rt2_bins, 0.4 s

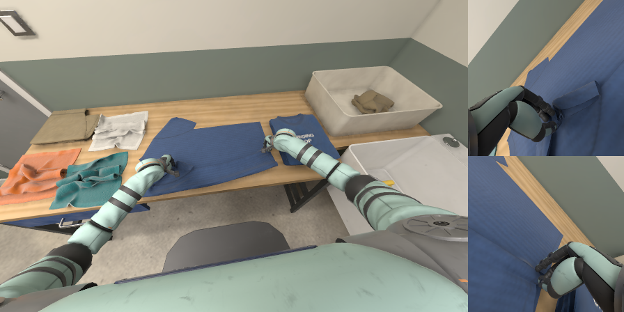R 524 -252 839, -3 1 -100, 100 -1 -3, 1, tips 10 33 101, 22 48 107, 1 45 106. L 487 223 839, 8 0 -100, -100 0 -8, 9, tips 11 -28 103, 19 -50 107, 3 -50 106. Base. Head -9 54. Camera 78 -11 1485, 55 -9 -83, -15 -99 0

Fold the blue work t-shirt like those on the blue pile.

0 145 130 122 127 134 128 204 130 126 129 126 131 128 129 132 127 119 127 124 128 114 128 198 129 130 129 127 125 127 128 126 128 128 128 128 128 128
